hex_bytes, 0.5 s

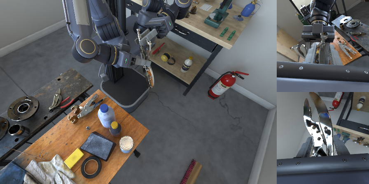R 50 395 384, 87 42 27, -46 46 76, 53. L 34 339 433, -71 28 -64, -44 53 72, 30. Camera 717, 6 86 51, 100 -7 0

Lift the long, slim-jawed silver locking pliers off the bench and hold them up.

80580B80A80C8158046B9800800800800800800FF9
